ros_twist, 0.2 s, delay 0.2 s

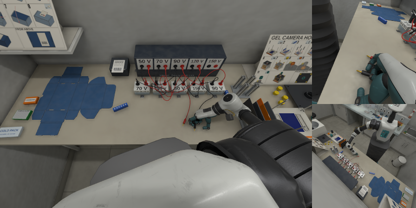R 206 -334 3, -38 27 -88, 59 81 0, 30, tips 16 16 108, 16 77 108, 6 43 74, -10 41 66, -22 39 59. Base. Head -20 60. Camera 53 -28 713, 46 -17 -87, -34 -94 0

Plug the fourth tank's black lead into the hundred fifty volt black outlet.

twist: {linear: {x: 0.012, y: 0.013, z: -0.008}, angular: {x: 0.00, y: 0.00, z: 0.00}}
gripper: {position: 0.019}
thumb: {thumb_x: 0.003, thumb_y: 0.007, thumb_z: -0.001}
index: {index_x: 0.004, index_y: -0.016, index_z: 0.000}
middle: {middle_x: 0.000, middle_y: 0.000, middle_z: 0.000}
ring: {ring_x: 0.000, ring_y: 0.000, ring_z: 0.000}
little: {little_x: 0.000, little_y: 0.000, little_z: 0.000}
cmd_vel: {linear: {x: 0.000, y: 0.000}, angular: {z: 0.00}}
head: {pan: 0.00, tilt: 0.00}
